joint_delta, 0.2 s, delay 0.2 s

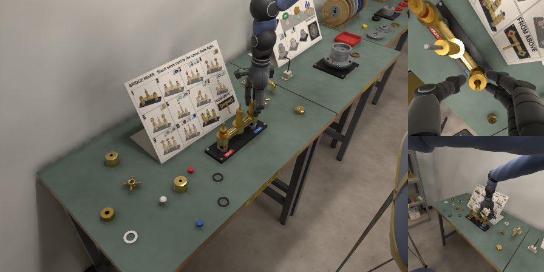R joints 97 61 -125 118 -62 -10 -160, 592 -402 113, 1 1 -100, 55 -84 0, 41, tips 0 -32 177, 15 31 178, -15 31 178. Torso joints 899. Camera 313 507 844, 34 -64 -69, -88 -47 0

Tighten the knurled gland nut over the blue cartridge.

R500500500500500500501489t500505500i500495500m500494500
